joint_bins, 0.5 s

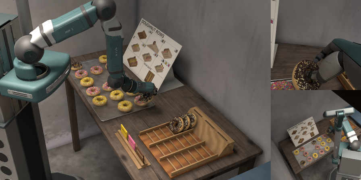R joints -35 59 120 -59 32, 482 338 884, 16 51 -85, 95 16 27, 14, tips 15 26 124, 15 65 125, 6 44 64. Torso joints 753. Base. Camera 836 -1047 1903, -25 78 -57, 95 31 1

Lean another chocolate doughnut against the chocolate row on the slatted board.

169 145 115 98 161 0 128 128 128 128 128 128 128 128 128 128 128 128 128
